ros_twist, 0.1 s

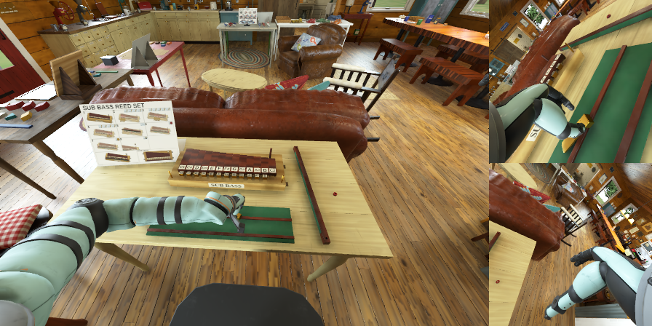R 451 -454 1309, 0 0 -100, 88 -48 0, 81, tips 13 -10 103, 18 89 104, 3 90 105. L 408 46 863, 0 0 -100, -92 38 0, 18, tips 13 -18 104, 13 -60 105, 5 -36 62. Base. Camera 103 3 1449, 69 4 -73, 6 -100 0

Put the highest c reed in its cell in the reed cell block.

right_twist: {linear: {x: 0.000, y: 0.000, z: 0.000}, angular: {x: 0.00, y: 0.00, z: 0.00}}
right_gripper: {position: 0.081}
right_thumb: {thumb_x: 0.000, thumb_y: 0.000, thumb_z: 0.000}
right_index: {index_x: 0.000, index_y: 0.000, index_z: 0.000}
right_middle: {middle_x: 0.000, middle_y: 0.000, middle_z: 0.000}
left_twist: {linear: {x: 0.000, y: 0.000, z: 0.000}, angular: {x: 0.00, y: 0.00, z: 0.00}}
left_gripper: {position: 0.017}
left_thumb: {thumb_x: 0.001, thumb_y: 0.026, thumb_z: 0.007}
left_index: {index_x: 0.001, index_y: -0.027, index_z: 0.011}
left_middle: {middle_x: 0.000, middle_y: 0.000, middle_z: 0.000}
cmd_vel: {linear: {x: 0.000, y: 0.000}, angular: {z: 0.00}}
